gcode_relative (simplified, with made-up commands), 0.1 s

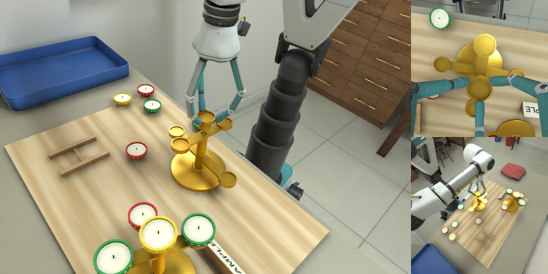R 457 -22 185, 0 0 -100, 53 85 0, 34, tips 0 -24 198, 21 12 199, -20 12 199. Base. Camera 876 246 572, -63 -39 -67, -61 79 11

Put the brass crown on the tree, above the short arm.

G91 G1 X-0.4 Y0.0 Z-4.2 A0.3 B-0.2 C0.3 S20.0
